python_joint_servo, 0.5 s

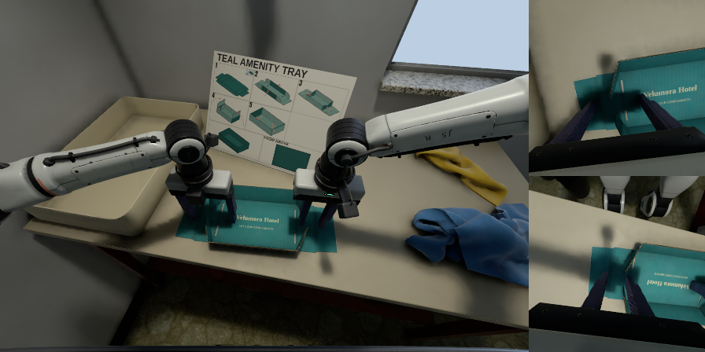R joints 104 30 -123 111 -87 59 -97, 401 -118 36, 0 4 -100, 11 99 4, 39. L joints 67 36 -82 104 71 -89 61, 427 138 14, 0 0 -100, -10 -99 0, 100. Torso joints 357. Base. Head 0 50. Camera 145 0 521, 64 0 -77, 0 -100 0
right.servo_j([1.808, 0.525, -2.147, 1.935, -1.519, 1.035, -1.701])
right.gripper.move(0.039)
left.servo_j([1.173, 0.624, -1.425, 1.815, 1.239, -1.561, 1.069])
left.gripper.move(0.100)
torso.move(0.357)
base.move(0.000, 0.000, 0.000)
head.move(0.001, 0.881)

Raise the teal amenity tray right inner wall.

right.servo_j([1.791, 0.506, -2.184, 1.917, -1.536, 1.010, -1.698])
right.gripper.move(0.128)
left.servo_j([1.166, 0.619, -1.432, 1.806, 1.231, -1.554, 1.068])
torso.move(0.355)
